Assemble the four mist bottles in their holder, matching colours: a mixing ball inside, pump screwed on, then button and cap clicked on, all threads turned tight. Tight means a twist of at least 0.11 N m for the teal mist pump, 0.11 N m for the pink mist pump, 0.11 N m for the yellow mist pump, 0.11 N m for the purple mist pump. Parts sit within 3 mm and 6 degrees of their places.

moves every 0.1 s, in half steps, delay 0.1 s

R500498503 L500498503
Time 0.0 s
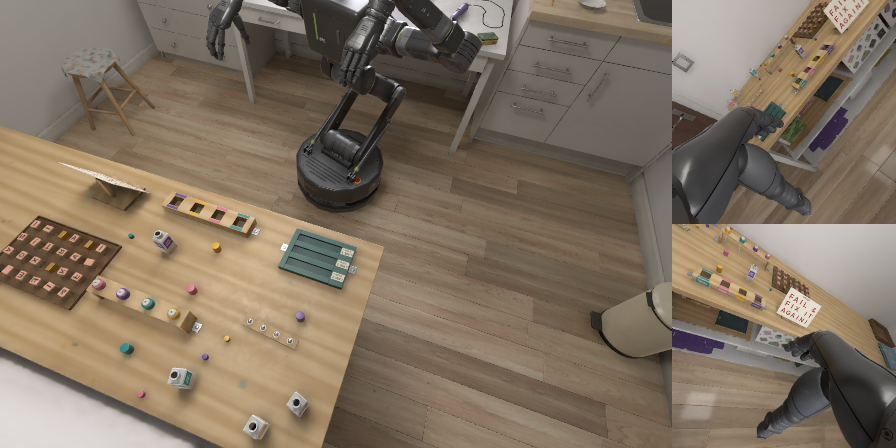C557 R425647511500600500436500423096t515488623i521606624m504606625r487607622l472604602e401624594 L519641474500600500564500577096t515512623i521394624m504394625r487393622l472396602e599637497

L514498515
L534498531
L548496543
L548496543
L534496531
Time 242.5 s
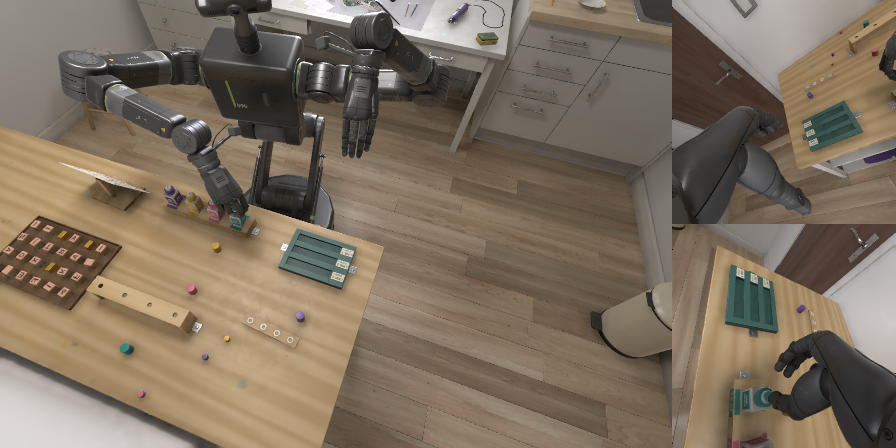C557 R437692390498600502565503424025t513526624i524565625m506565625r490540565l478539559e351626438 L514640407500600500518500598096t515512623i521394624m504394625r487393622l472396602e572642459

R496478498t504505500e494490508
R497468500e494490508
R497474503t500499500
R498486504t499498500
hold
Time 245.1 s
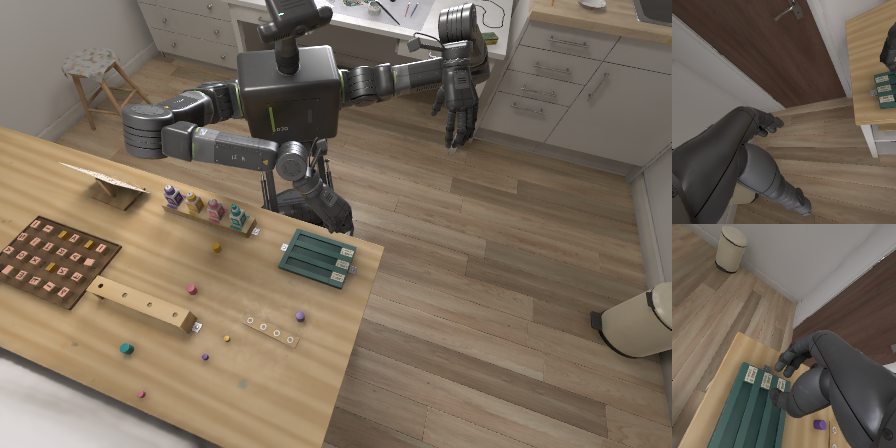C557 R511685372500600500589500455022t515529624i524565625m506565625r490540565l478539559e411623385 L576640417500600500478500598096t515512623i521394624m504394625r487393622l472396602e609642488

B527535568
B524531561
B521526551
B516520540
B512514528
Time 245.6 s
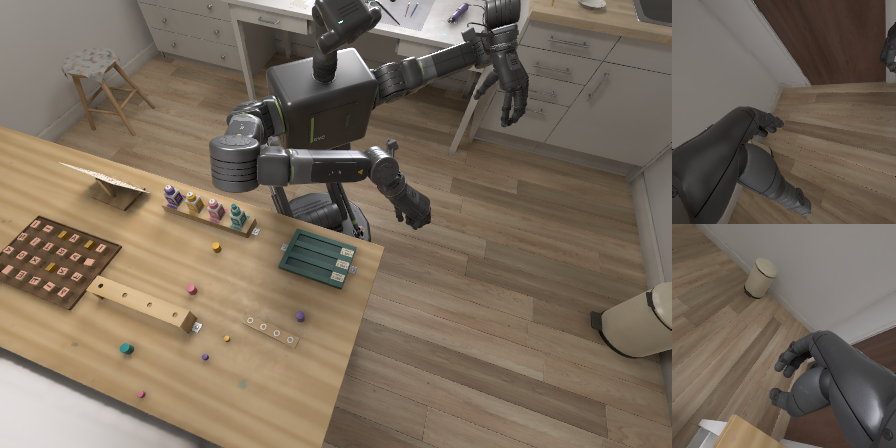C557 R558685376499600500597501477022t515529624i524565625m506565625r490540565l478539559e457623365 L610641436500600500455500589096t515512623i521394624m504394625r487393622l472396602e625642513

B506508516
hold
hold
hold
hold
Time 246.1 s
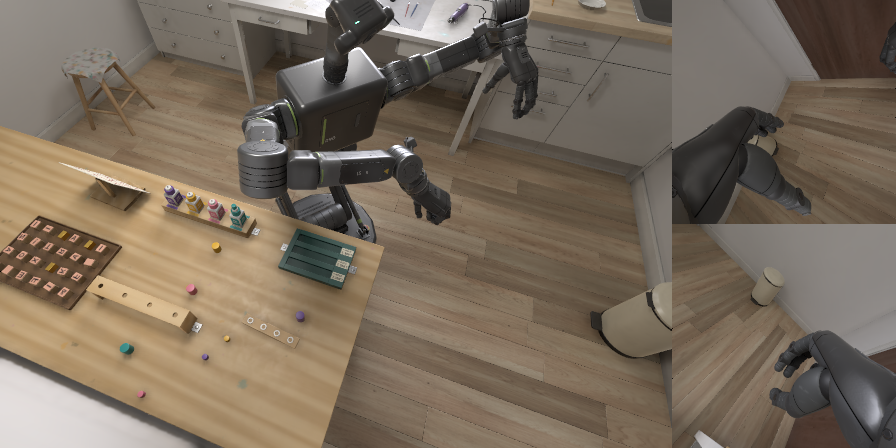C557 R567685379500600500598500483022t515529624i524565625m506565625r490540565l478539559e468623362 L617640442500600500451500587096t515512623i521394624m504394625r487393622l472396602e627642519

hold
hold
hold
hold
R481486491500508500500t500497500i500503500m500503500
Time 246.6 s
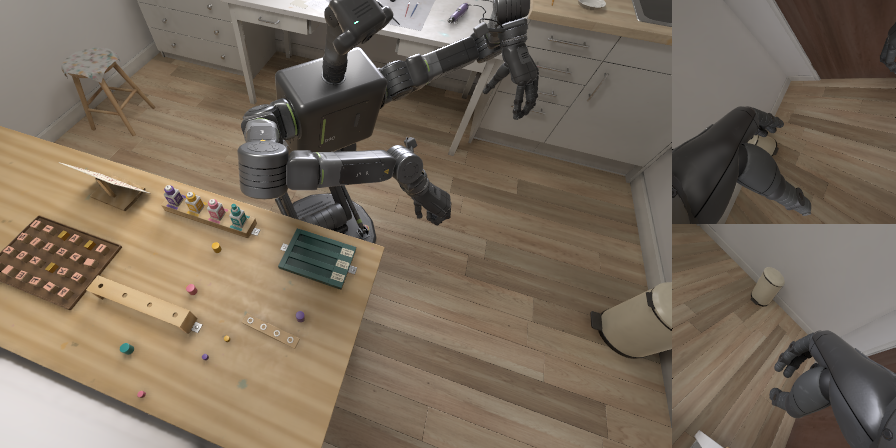C557 R568685379500600500598500483022t515529624i524565625m506565625r490540565l478539559e468623362 L617641442500600500450500587096t515512623i521394624m504394625r487393622l472396602e627642519

R458476479499518499500t500494500i500505500m500506500
R425482457497532500500i500505500m500505500
R398498442497544500500e412482505
R382510435497552500500e401486507
R378514433496556498500e402498509
